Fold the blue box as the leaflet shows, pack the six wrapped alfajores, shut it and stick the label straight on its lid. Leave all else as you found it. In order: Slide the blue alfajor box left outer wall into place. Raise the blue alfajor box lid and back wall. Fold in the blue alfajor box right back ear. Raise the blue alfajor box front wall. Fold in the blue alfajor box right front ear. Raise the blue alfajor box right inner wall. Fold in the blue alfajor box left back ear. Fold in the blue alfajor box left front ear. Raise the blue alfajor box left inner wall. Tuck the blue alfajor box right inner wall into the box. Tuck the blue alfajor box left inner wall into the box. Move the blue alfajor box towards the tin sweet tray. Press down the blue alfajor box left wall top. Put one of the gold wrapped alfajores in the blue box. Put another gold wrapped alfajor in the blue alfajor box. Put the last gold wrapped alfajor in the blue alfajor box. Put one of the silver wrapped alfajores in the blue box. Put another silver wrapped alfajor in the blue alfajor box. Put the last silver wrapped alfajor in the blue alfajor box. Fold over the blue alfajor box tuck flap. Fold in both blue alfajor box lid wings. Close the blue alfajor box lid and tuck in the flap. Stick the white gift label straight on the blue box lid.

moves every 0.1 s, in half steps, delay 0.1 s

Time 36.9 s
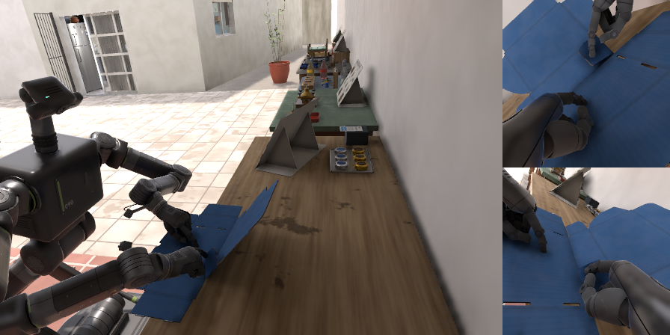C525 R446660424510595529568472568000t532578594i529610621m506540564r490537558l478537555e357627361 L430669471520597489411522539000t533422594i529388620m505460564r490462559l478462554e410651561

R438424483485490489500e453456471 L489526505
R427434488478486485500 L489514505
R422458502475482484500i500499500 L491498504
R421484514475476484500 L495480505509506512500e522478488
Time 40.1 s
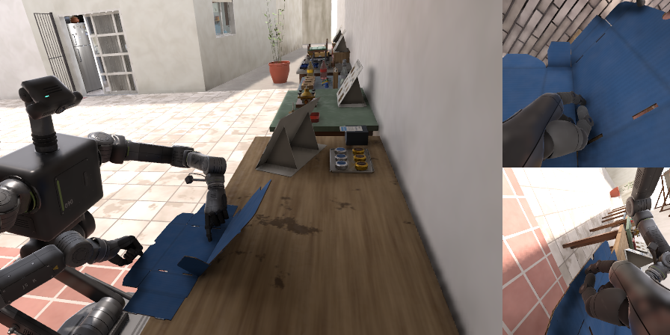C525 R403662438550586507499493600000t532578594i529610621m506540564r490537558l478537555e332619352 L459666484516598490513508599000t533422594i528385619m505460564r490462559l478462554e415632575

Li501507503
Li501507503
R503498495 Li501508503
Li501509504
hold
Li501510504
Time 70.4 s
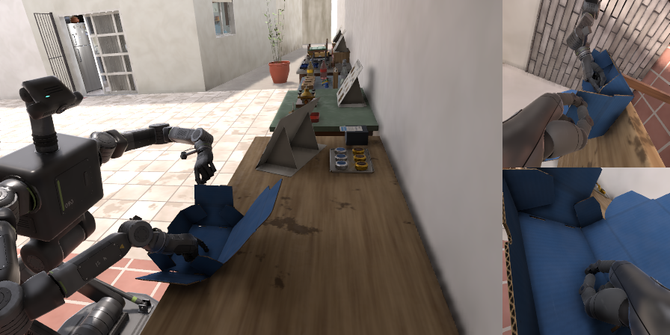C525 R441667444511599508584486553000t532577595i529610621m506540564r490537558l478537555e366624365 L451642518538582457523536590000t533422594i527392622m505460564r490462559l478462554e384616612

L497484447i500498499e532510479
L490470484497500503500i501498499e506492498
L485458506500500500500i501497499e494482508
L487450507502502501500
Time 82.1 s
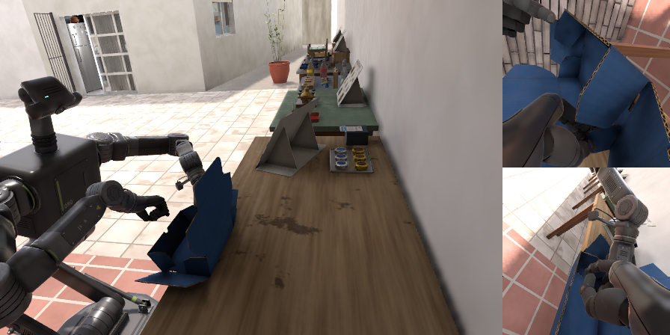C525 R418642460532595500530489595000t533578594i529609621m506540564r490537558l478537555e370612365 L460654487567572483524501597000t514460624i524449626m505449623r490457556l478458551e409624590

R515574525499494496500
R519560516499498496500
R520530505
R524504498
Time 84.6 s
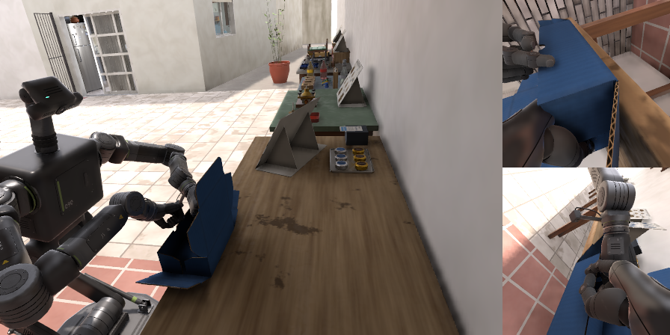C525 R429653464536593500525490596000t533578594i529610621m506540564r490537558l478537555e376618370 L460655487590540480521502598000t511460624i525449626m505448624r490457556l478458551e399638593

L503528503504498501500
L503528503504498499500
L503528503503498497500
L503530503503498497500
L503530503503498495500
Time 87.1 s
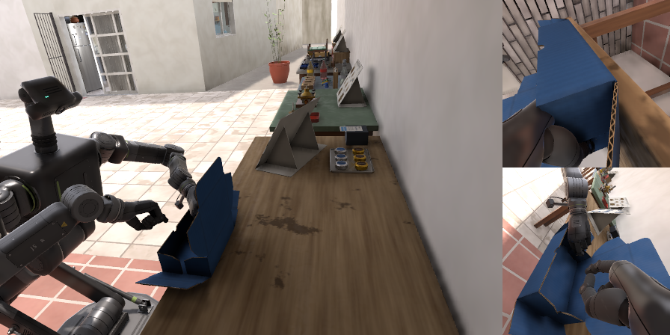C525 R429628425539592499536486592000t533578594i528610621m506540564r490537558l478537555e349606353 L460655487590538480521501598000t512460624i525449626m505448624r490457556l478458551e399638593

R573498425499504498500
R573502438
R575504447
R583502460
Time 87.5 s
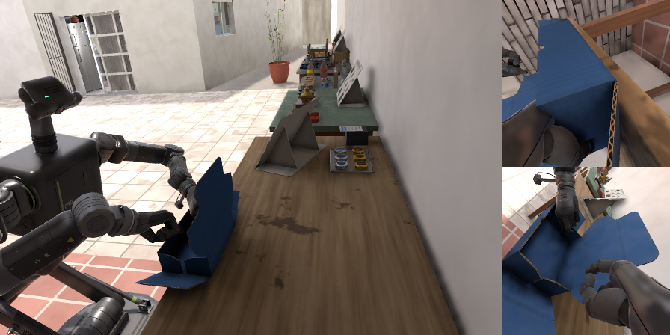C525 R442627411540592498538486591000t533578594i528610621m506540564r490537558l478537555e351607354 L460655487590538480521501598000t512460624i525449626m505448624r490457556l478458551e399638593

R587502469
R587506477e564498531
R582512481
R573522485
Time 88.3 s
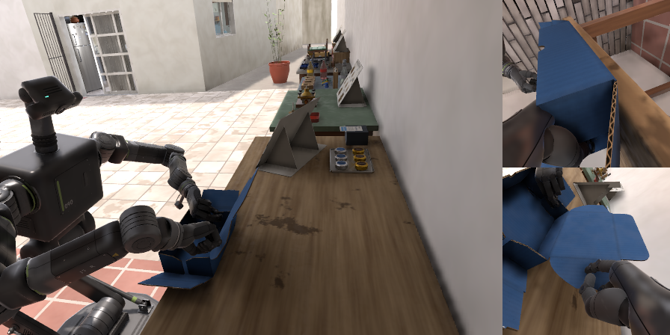C525 R465631403540592498537485592000t533578594i530611621m506540564r490537558l478537555e369609364 L460655486590539481520501598000t512461624i525449626m505449624r490457556l478458551e399638593

R407480483501498498500
R401496462509494494500e392504452
R401506445514490490500i501500500
R409514437518490489500i501501500
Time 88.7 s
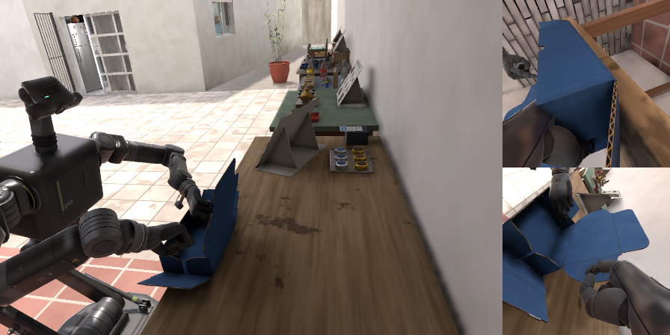C525 R448628398543590502535482592000t533578594i527609622m506540564r490537558l478537555e354609356 L460655486590538481520501598000t512460624i525449626m505449624r490457556l478458551e399638593

R420518440516488490500i501501500
R433526447514490490500
R439536450514490490500
R449544453514490490500
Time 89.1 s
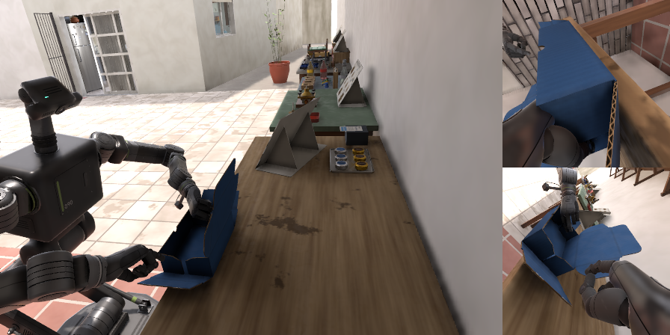C525 R434632387550586514527470592000t533578594i528610621m506540564r490537558l478537555e334610350 L460655486590538481520501598000t512460624i525449626m505449624r490457556l478458551e399638593

R460546457512492491500
R477532475507494494500
hold
hold
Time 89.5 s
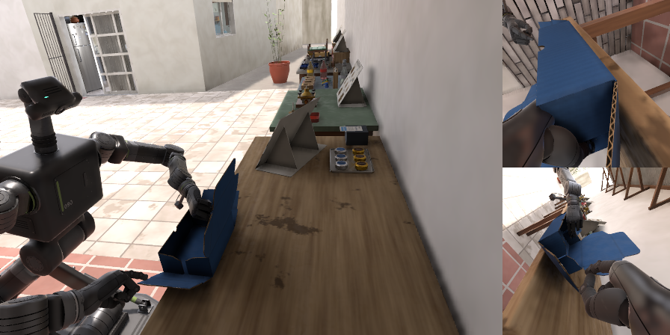C525 R426639380554581522520462590000t533578594i528610622m506540564r490537558l478537555e323610350 L460655486590538481520501598000t512460624i525449626m505449624r490457556l478458551e399638593

R502500501
hold
Rt500498502
Rt499485515i499499501m500499512r500500501
Rt493453531i497498502m499510540r500501503l501500501
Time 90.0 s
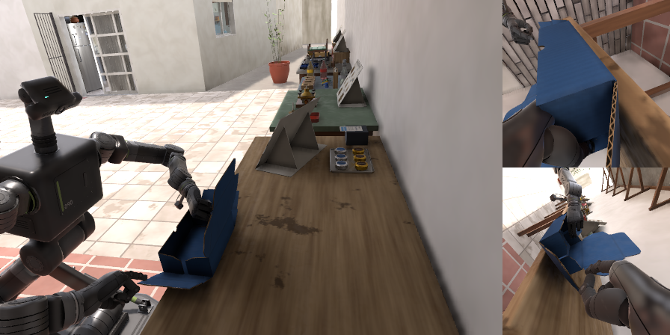C525 R426639380553582522520462590000t533577596i528610622m506540565r490537558l478537555e323610350 L460655486590538481520501598000t512460624i525449626m505449624r490457556l478458551e399638593

Rt488427527i496497502m500541556
Rt486432513i497496502m500564545r500502505l501501504
Rt488454499m502555519r500501504
Rt493477496
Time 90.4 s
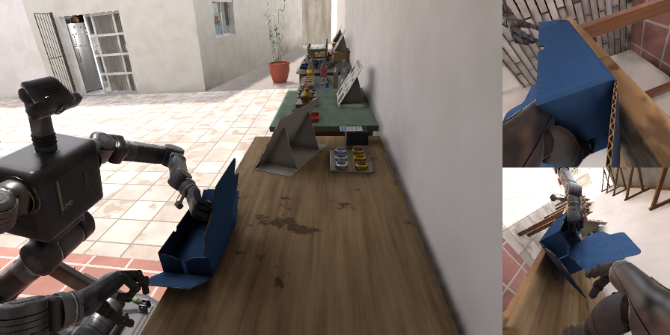C525 R426639380553582522520462590080t520503626i524607624m505588626r490539563l479538557e323610350 L460655486590538481520501598000t512460624i525449626m505449624r490457556l478458551e399638593

Rm501510499
Rr500501501l500501501
hold
R505514503t500501500i499497501m500499500r500501501 Lt509458475i493522489m499517489
R510542506t500508503i499494502m500495501r500501500l501500499
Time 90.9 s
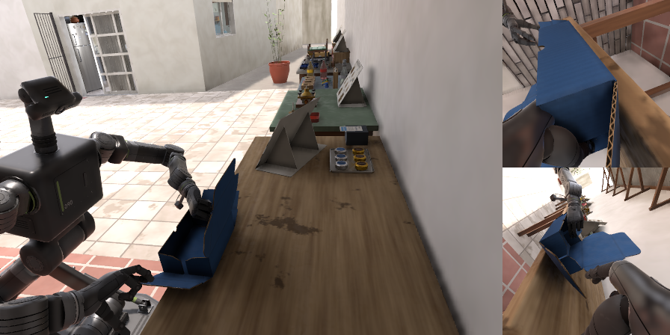C525 R426639380553582522520462590096t515488623i524605624m507606625r490540565l478539559e323610350 L460655486590538481520501598000t512460624i525449626m505449624r490457556l478458551e399638593

R512562507t500502501i500496501m500498500r500500501l501500500
R512562507500498500500t500504501i500498500 Li493523488
R512546507t500514503i500497501m500495501r500500499l500500499
R510532508t500502500i500504499m500498500r500501500l500500501
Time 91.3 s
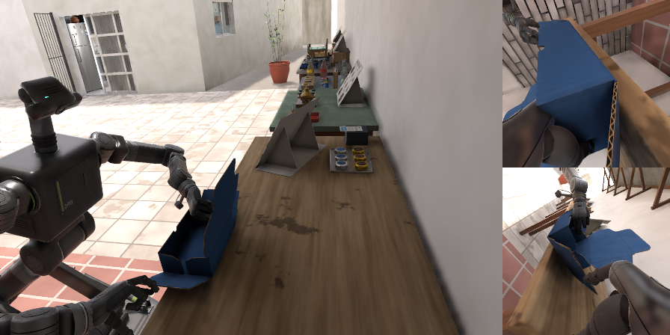C525 R428649381553582522520462591094t515492624i523598627m507603625r490540566l479539559e325613350 L460655486590539481520501598000t511460624i524449626m507449624r490457556l478458551e399638593

R510516514t500501499i500500498m500496499r500500501l500500501e513504501
R513500526i500496498m500497499r500500501l500500501e510498499
R516484545t500502499i500493499m500495500
R518476568t500504500i500497500m500494501
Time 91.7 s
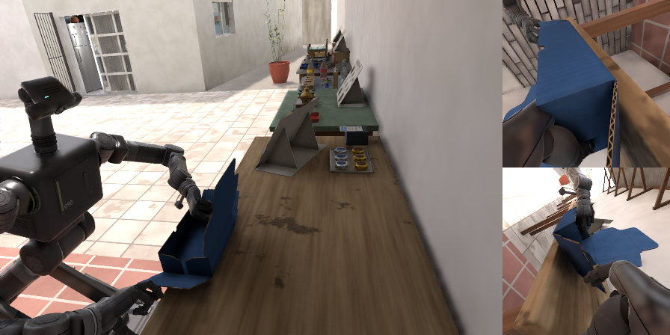C525 R430653383553581523519462591085t515497625i523595626m507599625r490540566l479539560e327614350 L460655486590538481520501598000t511461624i524450626m507449624r490457556l478458551e399638593

R521464579t500505500i500495500m500495500
R520458586t500505500m500495500
R521462590t500505500i500496500m501497500
R521468590t500505500i500497500
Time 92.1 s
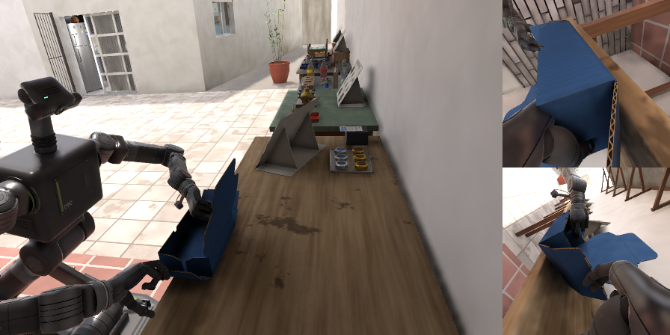C525 R433645396554581523519461590072t515502624i523589625m505589625r490540566l479539560e330614350 L460655486590538481520501598000t511461624i524450626m507449624r490457556l478458551e399638593

R520472586t500505500i500496500m501497500e543496505
R520480584t500510500i500495500m501495500r500500498l500500498e545496507
R519490582501500502500t501520499i500490500m500489499r500500497l501500497e546500509
R520500577504500501500t500499500i501500500m501500500r500500501l501500500e542508510
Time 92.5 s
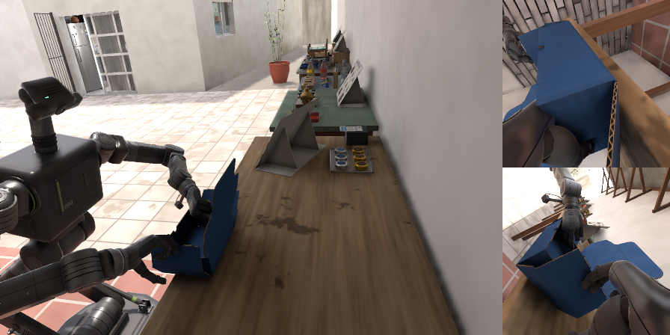C525 R436639413553581523519462590060t515509624i523584625m506585625r490540566l478539560e338614351 L460655486590538481520501598000t511461624i524450626m507449624r490457556l478458551e399639593

R517510572508500498500m500504501r500500502l500500501
R515518566508500498500t499490500i500507500
R514530562506500498500i500505500m500502500
R515542558504500499500t500499500i500506500
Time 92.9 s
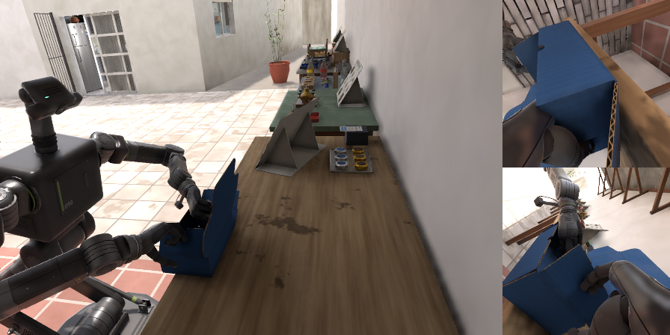C525 R439641427554580526519458589058t515510624i523581625m506585626r490540566l479539559e345616353 L460655486590538481521501598000t511461624i524450626m507449624r490457556l478458551e399638593

R512548546500500500500i501507500
R510540529494500502500
R505528513486500504500
R504522507483500505500i501500500
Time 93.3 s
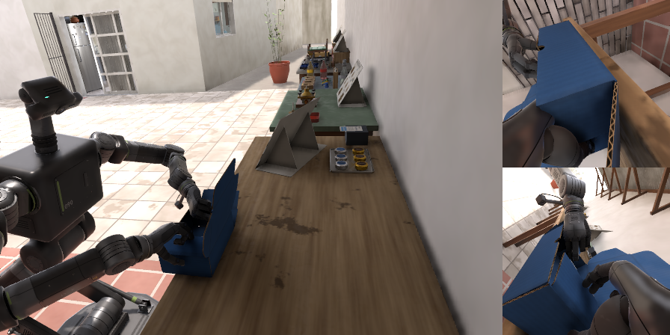C525 R441648436554580527519458589063t515509624i523588625m506585625r490540566l478539559e351620356 L460655486590538480521501598000t511461624i524450626m507449624r490457556l478458551e399638593

R503518505478500504500t500501500e519478503
R502518501478500504500t500508500i500495501m500496500r500500499e519476503
R502518499478500504500r500500497l501500498
R502520499478500504500t500507500
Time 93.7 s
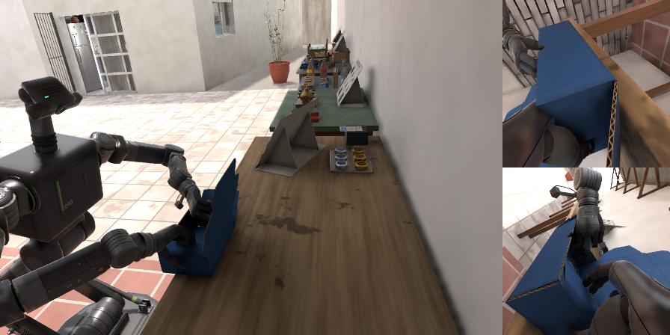C525 R442652436552584516520469593061t515511624i523588625m506584625r490540566l478539559e355617357 L460655486590538480521501598000t511461624i524450626m507449624r490457556l478458551e399638593

R502518499478500504500t501505500i500494500m500497500l500501498
R501516498480500503500t501505499m500497499
R501514498482502503500t501505499i500495499m500496499
R501512496484502502500t500505500i501495500m500496500
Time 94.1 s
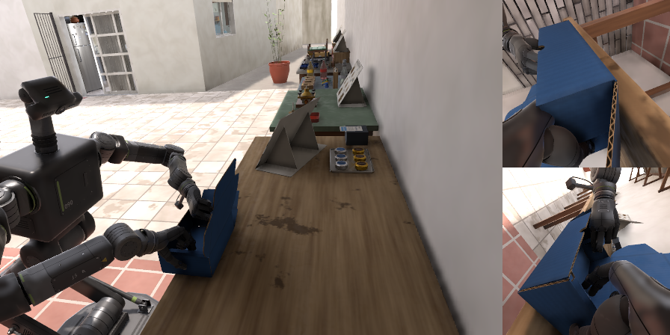C525 R441655436551586505520482596049t515518624i523583626m506580625r490540564l479540557e358614358 L460655486590538480521501598000t511461624i524450626m507449624r490457556l478458551e399638593

R501510496486500502500t500504500i501495500
R500508494488500501500t500504500i500495500m500497500
R500508494488500501500t500504500i500494500m500496500
R500508494490500501500t500504500
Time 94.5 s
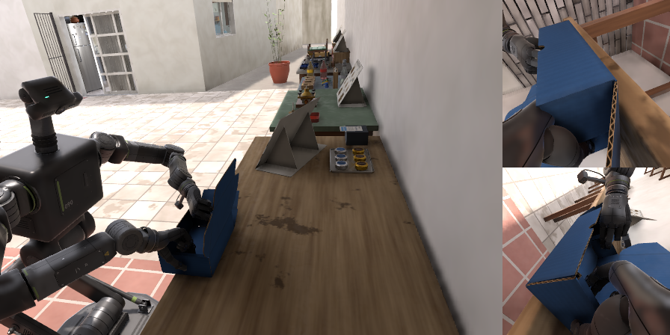C525 R441657434550587497521491597040t515522624i523580625m506575625r490540564l478540557e359613358 L460655486590538480521501598000t511461624i524450626m507449624r490457556l478458551e399638593

R501506496492500502500t500504500i500495500m500497500
R501504496494500502500t500504499i500495499m500496499
Rt500504499i500494499 L505528503
Rm500496499 L505526503504500501500
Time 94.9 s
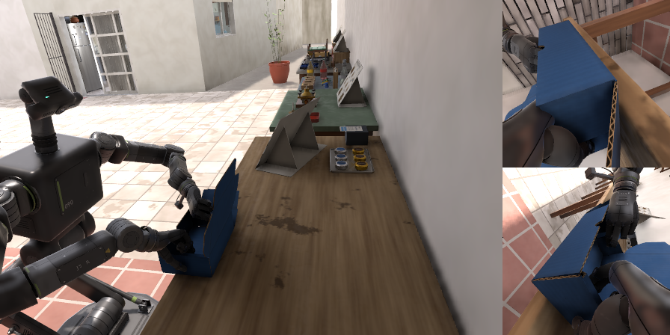C525 R441658433549587492521497598032t515527624i523576625m506572625r490540564l478540557e360613359 L460655487590538480521501598000t511461624i524450626m507449624r490457556l478458551e399639593

R502502499498500501500m500497500 L507520502505500505500
Rt500504499i500495500m500497500r500500499 L506514500504498509500
Rt501505499i500495500m500497500 L508506500505498513500
Rt501507498i499494499m500496499l501500499 L510500497506500517500
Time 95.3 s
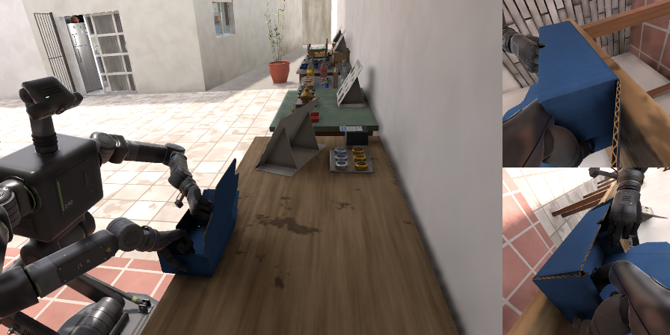C525 R441658433549586491521498598028t515528623i524574625m506570625r490540563l478540557e361613359 L460655487589541481521501598000t512461624i524450626m507449624r490457556l478458551e400637593

Rt501508498i499494499m500496499 L510494497506500517500
R499500498t501510498m500496499r500501499 L507492496504500514500
R497500497t501511497i500495499m500496499 L503492497503500510500
R497500495498500501500t501512497i500495499m500496499
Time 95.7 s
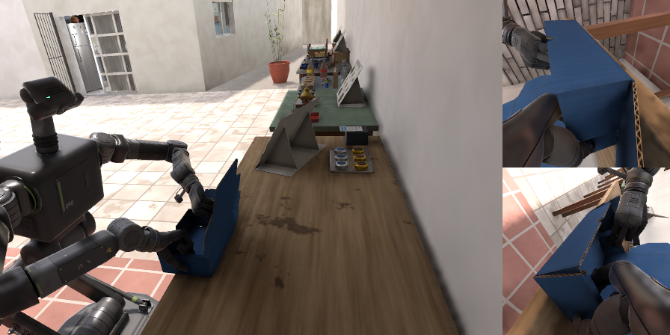C525 R441658433549587491521499598023t516530623i523570625m506566624r490541562l479540556e360613359 L462654486584551482520501598000t513461624i524449626m507449624r490457556l478458551e404632592

R497500495t501512497i500494499m500495499l500500499
R496502493t501512497i499494499m499495499r500500499
Rt500513496i499493499m499494498l500500499
Rt501513496i499493499m499493498
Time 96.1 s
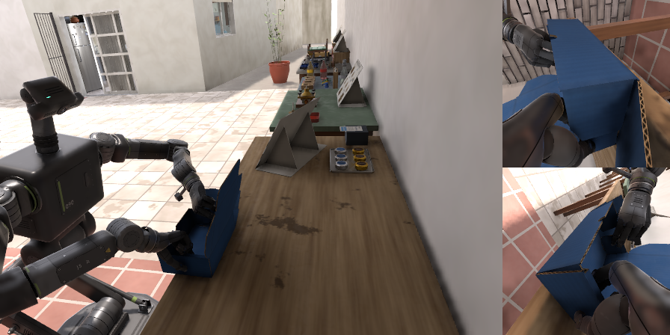C525 R441658432549587490521500598016t516534622i523566624m506564624r490542561l479540555e360612358 L462654486583553483520501598000t513460624i524449626m507449624r490457556l478458551e405631591

R498502499500500500500t501514495i499493498m500492497
Rt501516495
Rt501517494i500494499m500493498l500500499
Rt501518493m500493497r500500499
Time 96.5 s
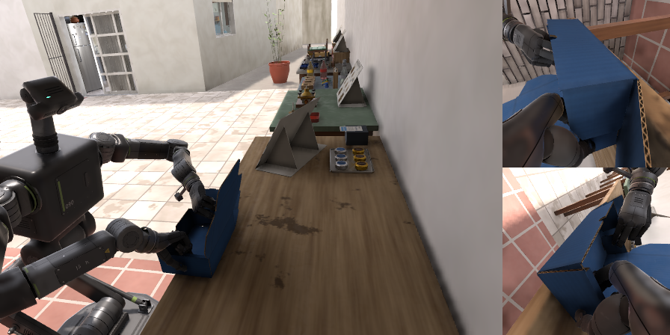C525 R441658431549587490521500598010t516536622i523562624m506561623r490542560l479540555e360612358 L462654486583553482520501598000t513460624i524449626m507449624r490457556l478458551e405631591

Rt501519492i500493498m500491497
Rt502521492i499492498m499491497
Rt502522491m499490496
Rt502523491i499492498m499490496l500501499
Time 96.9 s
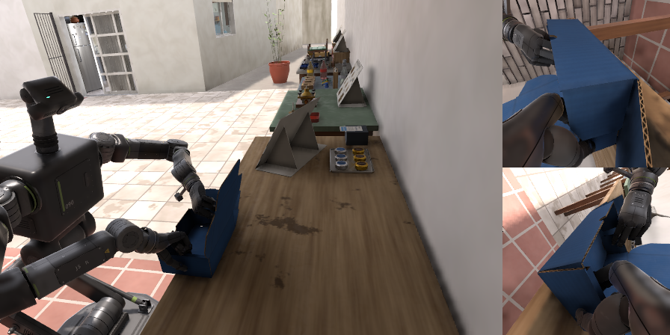C525 R441658431549587489521500598006t515538622i523560624m506559624r490543559l478540554e359612358 L462654486583553482520501598000t513460624i525449626m507449624r490457556l478458551e405631591

Rt502525489i499491497m500489495
Rr500499499
Rt503526488m499488495
Rt503527487i498491497m499488494
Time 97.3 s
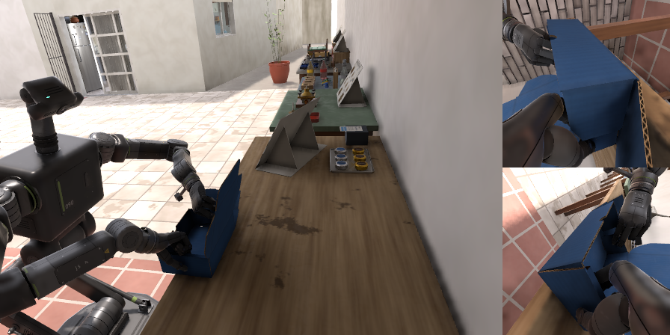C525 R441658431549587489521500598004t515539623i524558624m507558624r490542559l478541553e359612358 L462654486583553483520501598000t513461624i525449626m507449624r490457556l478458551e405631591

Rt503528486i498490496r500500499 L497500503
Rt503529486m499487493
Rt504530485
Rt504530484i498489495m498486492l500500499 Lt507457474i492522488
Rt504531483m499485492r500500499
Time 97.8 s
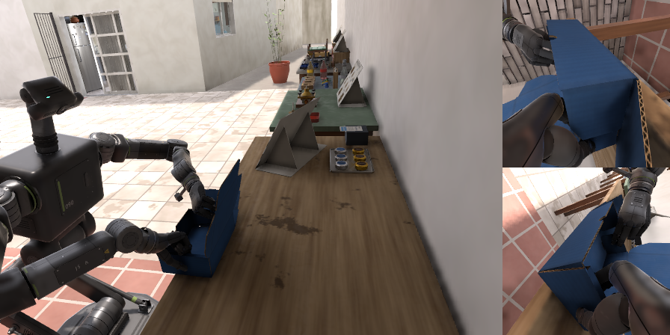C525 R441658431549587490521500598004t515539623i523558624m506558624r490543558l478541553e359612358 L461654486583553482520501598000t513461624i525449626m507449624r490457556l478458551e404631592

hold
R501506502t503526487i499491496m501487493r500500498l501501499
R501512502t503521491i499493498m501489495
R501518502t502518492i499495498m501491495l500501499
R501522502t502516494i499497499m500493496
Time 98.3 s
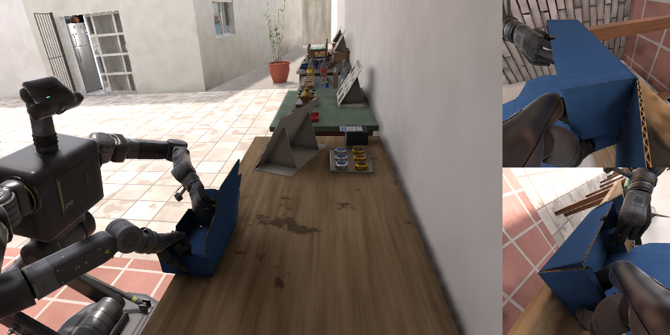C525 R441658431549587490521500598004t515539623i523558624m506557624r490543557l479542551e359613358 L461654486583553483520501598000t512460624i525449626m507449624r490457556l478458551e404631592

R501528502t501515495i500498499m500494497
R500530500t502514495i500496499
R498532501t502514495m500495498
R498534499t502514495i500497499
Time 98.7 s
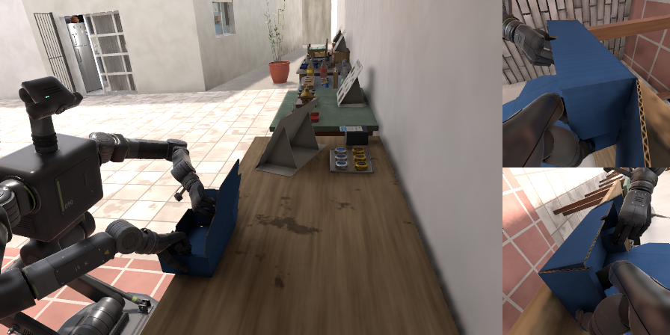C525 R441659431550586490521500598005t515537623i523557624m506557623r490544555l478542551e359613358 L461654486583553482520501598000t512460624i525449626m507449624r490457556l478458551e404631592

R498534499m499496499
R498534499t502513496
R498536499i499499500 L502498499502500499500
Rm500497499
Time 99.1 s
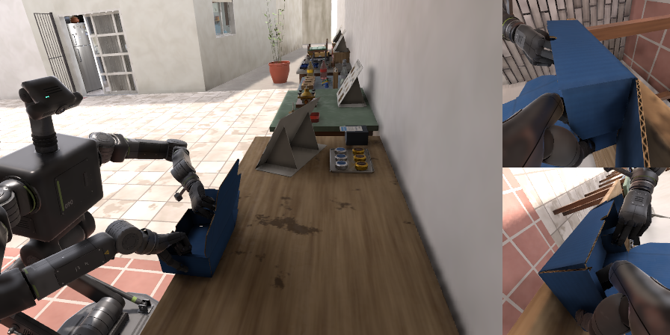C525 R441659431550586490521499598005t515537623i523557623m506556623r490544555l478542551e359613358 L461654486583553482520501598000t512460624i525449626m507449624r490457556l478458551e404631592

hold
Rr500500501
hold
hold
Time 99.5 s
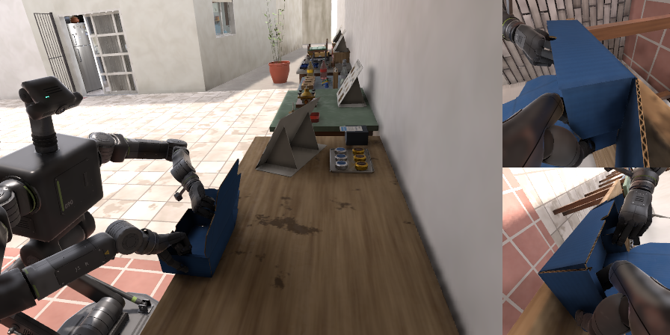C525 R441659432550586490521499598005t515536623i522557624m506556623r490544555l478542551e360613358 L461654486583553483520500598000t512460624i525449626m507449624r490457556l478458551e404631592

hold
Lt506458474
Rt502513496
R498536499t502512496m500498499
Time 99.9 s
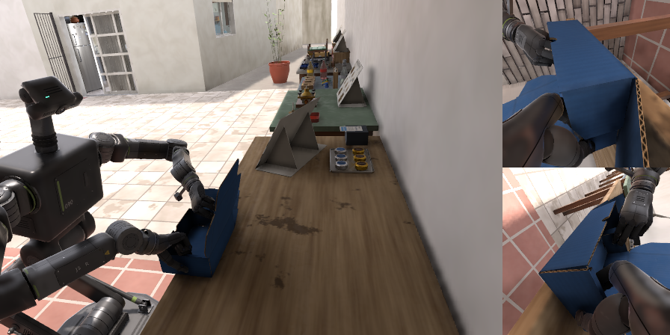C525 R441659432550586490521500598005t514536623i522557624m506556623r490544555l478542551e360614358 L461654486583553483520500598000t512460624i525449626m507449624r490457556l478458551e405631592

Rt502511497i501500500
R498538499m500499500
Rt502510497
hold
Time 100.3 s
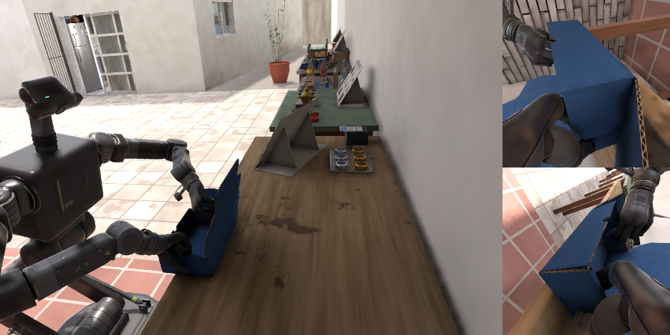C525 R441659432551586490521499598006t514535624i523557624m506556624r490544554l478542551e360614358 L461654486583553483520500598000t512460624i525449626m507449624r490457556l478458551e404631592

R495540497
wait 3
Rt502510497i499501500 L501500498t502477490i496512495m499509495
L501498498t501500500i500501500m500501500
L501496498t500501500i500499500m500499500
Lt500501500i500498500m500498500
Lt500500499i500497500m500498500
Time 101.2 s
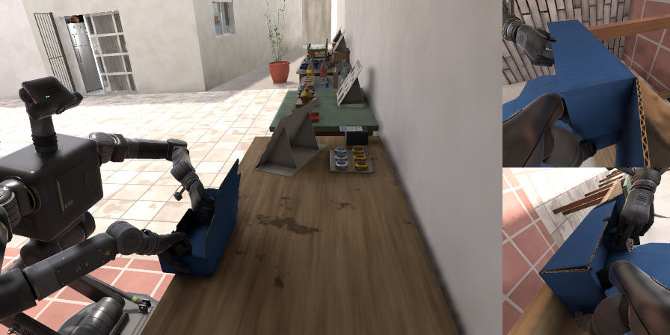C525 R441659432551585490521500598007t515535624i523558624m506556624r490544554l478542551e360614358 L461653486583553483520500598000t513464625i525449626m507448625r490457556l478458551e405631591

Lt500500499i501492501m500497500
Lt501505499i500489499m500492500r500501502l500501503
Lt502511499i499479497m499487500r500502506
Lt502509500i499487498m499490501r500501505l501502506
